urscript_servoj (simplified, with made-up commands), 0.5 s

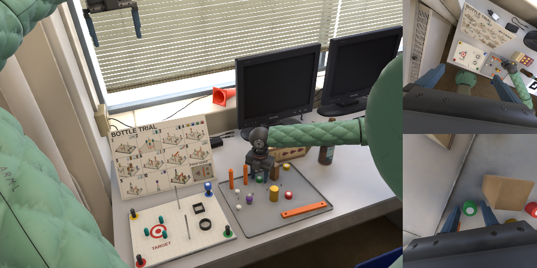R joints 65 50 -82 95 73 -79 104, 794 -319 756, 1 0 -100, -86 -50 -1, 46. L joints 119 23 -96 66 -68 106 -135, 898 104 1414, 0 0 -100, 0 -100 0, 110. Torso joints 679. Base. Camera 67 251 1585, 77 -34 -54, -46 -88 -10
right: servoj([1.1312, 0.8808, -1.4365, 1.6504, 1.2659, -1.3747, 1.8228])
right: rq_move(149)
left: servoj([2.0845, 0.3959, -1.6708, 1.1440, -1.1814, 1.8488, -2.3622])
left: rq_move(0)
set_torso([0.679])
set_base([0.000, 0.000, 0.0000])

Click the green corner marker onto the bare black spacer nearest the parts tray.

right: servoj([1.1313, 0.8801, -1.4360, 1.6486, 1.2677, -1.3749, 1.8211])
right: rq_move(216)
set_base([0.000, 0.000, -0.0002])
